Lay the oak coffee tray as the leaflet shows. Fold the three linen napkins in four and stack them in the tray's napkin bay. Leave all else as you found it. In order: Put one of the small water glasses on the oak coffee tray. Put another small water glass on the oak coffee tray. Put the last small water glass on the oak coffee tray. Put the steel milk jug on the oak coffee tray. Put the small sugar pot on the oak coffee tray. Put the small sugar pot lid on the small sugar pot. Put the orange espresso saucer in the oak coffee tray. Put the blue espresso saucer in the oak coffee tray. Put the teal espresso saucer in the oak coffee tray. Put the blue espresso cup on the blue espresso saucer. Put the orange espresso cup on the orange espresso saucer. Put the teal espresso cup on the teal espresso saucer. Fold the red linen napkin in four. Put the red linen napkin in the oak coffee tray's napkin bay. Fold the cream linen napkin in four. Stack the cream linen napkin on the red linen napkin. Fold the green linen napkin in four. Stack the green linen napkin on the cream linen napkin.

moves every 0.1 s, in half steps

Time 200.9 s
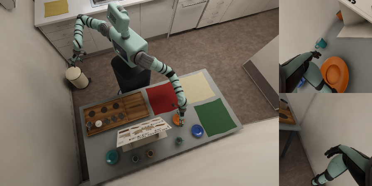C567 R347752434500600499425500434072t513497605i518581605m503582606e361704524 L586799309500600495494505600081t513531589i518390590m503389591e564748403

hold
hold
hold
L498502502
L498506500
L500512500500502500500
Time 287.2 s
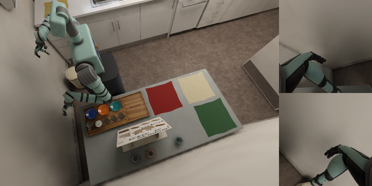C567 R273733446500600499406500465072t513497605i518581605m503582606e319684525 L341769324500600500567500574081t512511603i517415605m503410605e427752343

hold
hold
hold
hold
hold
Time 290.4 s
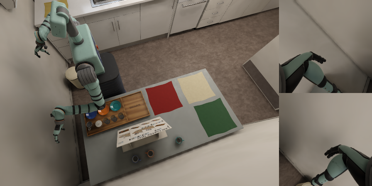C567 R273733446500600499406500465072t513497605i518581605m503582606e319683525 L346749262493591460497540592081t512511603i517415605m503410605e411750328

L639356284447396541500
L674360315449394543500e430458432
L698380356453394544500e428452438
L708414401460398541500e434444441
L701454440469404537500e437440445
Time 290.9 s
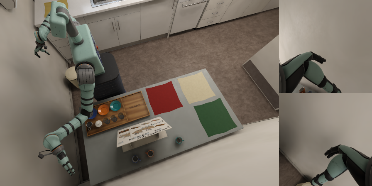C567 R273733445500600499406500465072t513497605i518581605m503582606e319683525 L394716215518569430414546523081t512511603i517415605m503410605e392737309

L676496472479412535500e442436452
L641532496490424533500e447436457
L602554509497436528500e452436464
L564568516503448525500e459440470
L531572518506462522500e466444475
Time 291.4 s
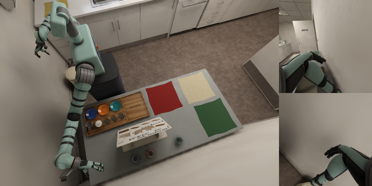C567 R273733445500600499406500465072t513497605i518581605m503582606e319683525 L429726214540573445411518459081t512511603i517415605m503410605e378720298

L505566515506472520500e473452483
L491554513507480518500e479458484
L486540510506488513500e484470489
L487522506502494509500e491480494
L493510503e496490497
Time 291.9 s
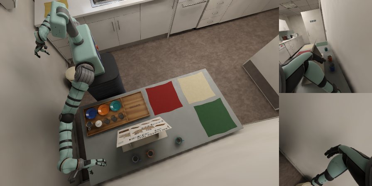C567 R273733445500600499406500465072t513497605i518581605m503582606e319683525 L427740216538581455417509445081t512511603i517415605m503410605e373711295

hold
hold
hold
L502496502
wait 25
L502498502
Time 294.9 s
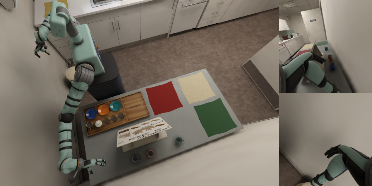C567 R273733445500600499406500465072t513497605i518581605m503582606e319683525 L427741216538581456417509445081t512511603i517415605m503410605e373711295

R502506502e498508500 L502504502e502510498
R502518502e498520500 L502516502e504524499
R502530500e498530500 L502530502e504538499
R502540500e498538500 L502540500e502544498
R502546502e498544500 L502544500502500500500e502548498
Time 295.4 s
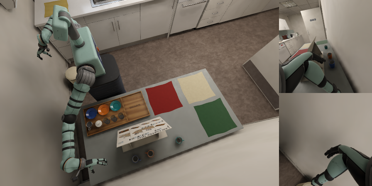C567 R273742445500600499406500465072t513497605i518581605m503582606e319690525 L427749216538581456417509445081t512511603i517415605m503410605e374718295

R502540502e498540500 L502540502e500548498
R502534502e496536499 L502534502500500500500e496546499
R502538502e496538499 L502536502e496546499
R502540502e496540499 L502538502e498546500
R502536500e496536499 L502534500e496542499
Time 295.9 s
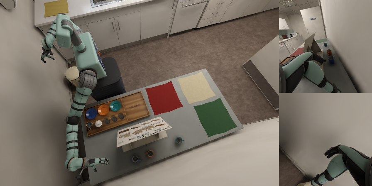C567 R273754445500600500406500465072t513497605i518581605m503582606e318701525 L427761216538582456417509445081t512511603i517415605m503410605e373732295

R502534500e494534499 L502534500e496542497
R502536502e496536499 L502536502e496546499
R502534502e496534499 L502532502e494544499
R502536502500500498500e494534499 L502534502e494544499
R502534502e494532499 L502534502e494544497
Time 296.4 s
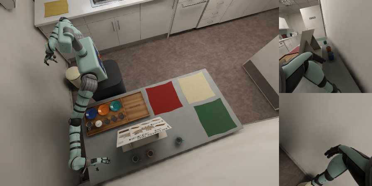C567 R273764445501600500406501465072t513497605i518581605m503582606e317710525 L427772217538582456417509445081t512511603i517415605m503410605e372744294

R502534500e494532499 L502536500e493544497
R502538500e494534499 L502538500e493546497
R502534502500500502500e496532501 L502534502e491546496
R502522502e498522502 L502522502e489542496
L502510502e493524497
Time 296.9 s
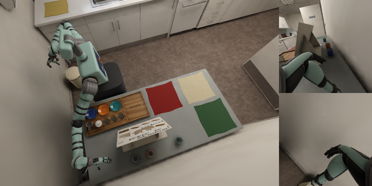C567 R273773445500600500406500465072t513497605i518581605m503582606e316718525 L427781216538582456417509445081t512511603i517415605m503410605e370756294

hold
hold
hold
hold
hold
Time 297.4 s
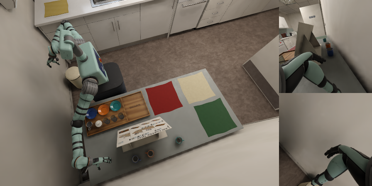C567 R273773445500600499406500465072t513497605i518581605m503582606e316718525 L427781217538582456417509445081t512511603i517415605m503410605e369757293

hold
hold
hold
hold
hold
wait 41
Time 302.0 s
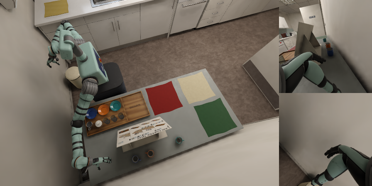C567 R273773445500600500406500465072t513497605i518581605m503582606e316718525 L427781217538582456417509445081t512511603i517415605m503410605e370757293

L514498503500498500500t500499500m500501500
L528500503498496500500
L542504506498494500500
L555504508500492500500
L565506510500490500500
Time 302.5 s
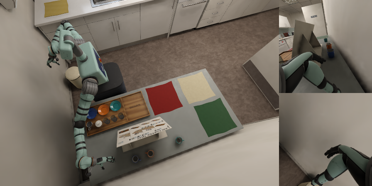C567 R273773445500600499406500465072t513497605i518581605m503582606e316718525 L436782217540581458419509441081t513510603i517415605m503411605e374758292

L570506509498488500500
L571508510498488500500
L571506510498490500500
L571506510500490500500
L571506511500490500500
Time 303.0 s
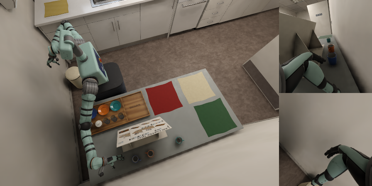C567 R273773445500600499406500465072t513497605i518581605m503582606e316718525 L455785220544581462426509433081t513510603i517415605m503411605e387758288

L571504513498492500500
L572502516
L572500518500498500500
L570500519
L562498518
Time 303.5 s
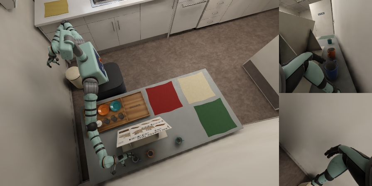C567 R273773445500600499406500465072t513497605i518581605m503582606e316718525 L475787224546581463429508430081t513510603i517414605m503411605e400759287

L550498516
R502498502 L537498511
L525498507
L513498505
hold
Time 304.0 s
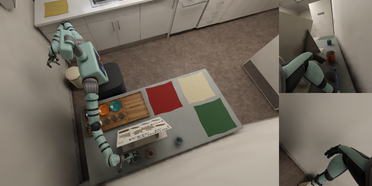C567 R273773445500600500406500465072t513497605i518581605m503582606e316718525 L484787226546581463429509430081t513510603i517414605m503411605e405759287

L502496502
hold
Li500498499
hold
L501496504
Lt500500501
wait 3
